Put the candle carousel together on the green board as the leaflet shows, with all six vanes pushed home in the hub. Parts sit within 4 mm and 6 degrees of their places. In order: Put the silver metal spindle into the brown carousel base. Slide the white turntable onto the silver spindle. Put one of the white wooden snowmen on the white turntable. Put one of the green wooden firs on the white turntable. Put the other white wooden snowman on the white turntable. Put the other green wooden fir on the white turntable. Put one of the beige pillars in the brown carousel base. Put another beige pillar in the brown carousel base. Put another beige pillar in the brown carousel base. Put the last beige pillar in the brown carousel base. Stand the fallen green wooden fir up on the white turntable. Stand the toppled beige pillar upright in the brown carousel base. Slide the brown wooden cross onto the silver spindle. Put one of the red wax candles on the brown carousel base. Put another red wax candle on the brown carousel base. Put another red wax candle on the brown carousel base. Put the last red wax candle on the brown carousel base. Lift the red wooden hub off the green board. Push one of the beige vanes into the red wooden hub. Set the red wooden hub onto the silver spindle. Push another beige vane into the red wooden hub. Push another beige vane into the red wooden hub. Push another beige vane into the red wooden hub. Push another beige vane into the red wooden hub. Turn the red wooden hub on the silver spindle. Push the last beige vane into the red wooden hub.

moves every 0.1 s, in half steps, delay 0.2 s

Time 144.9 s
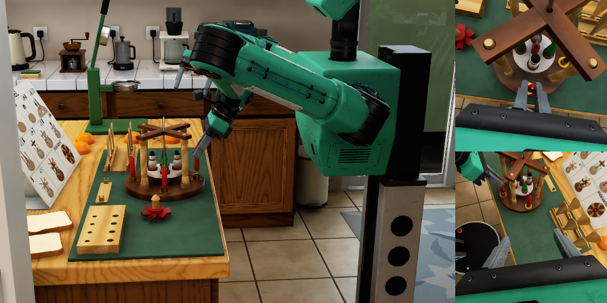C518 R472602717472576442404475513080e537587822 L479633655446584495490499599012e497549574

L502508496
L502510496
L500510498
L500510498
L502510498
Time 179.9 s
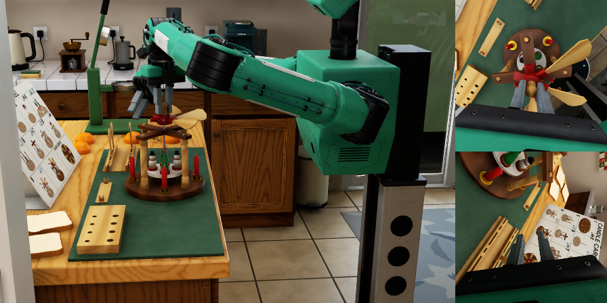C518 R429615696465566434465425443024e507596806 L458602653500600499586501550020e495556568

R478516518528550461500e447458445 L502498498500568500500
R476518520530550461500 L502498496500560500500
R472516521530550459500 L500500496500546500500
R466520523528550459500 L502500498500530500500
R459522526528548461500
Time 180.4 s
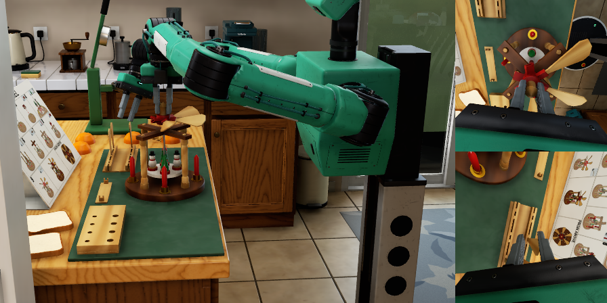C518 R422620702473592471418462457024e494585793 L458602653499600499600500492020e494560569

R457524526525542466500
R460520520519534474500 L502498498500500500500
R471514513512520483500
R489506505505508492500
hold
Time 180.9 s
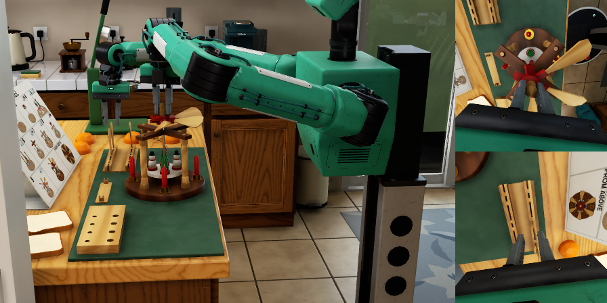C518 R410626709498600498401498489024e481580774 L458602653500600499598500483020e493561569

hold
hold
hold
R500520498
R500542498
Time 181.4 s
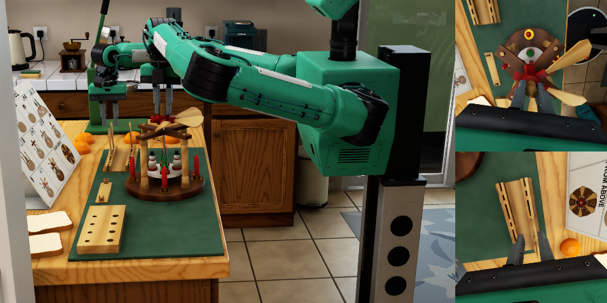C518 R409627709500600499400500490024e480580771 L458602653499600499598500483020e493561569

R502550498
R504546498
R504534498
R502520498502500502476
R502506498
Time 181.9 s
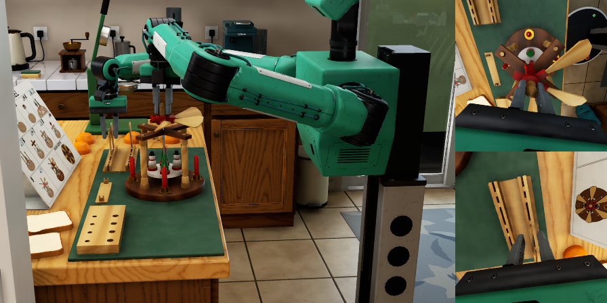C518 R409638709500600499400500490024e480585771 L458602653500600499599500483020e493561569

hold
hold
R502494498
R502472498
R504448498498496502500
R515440491491484511500
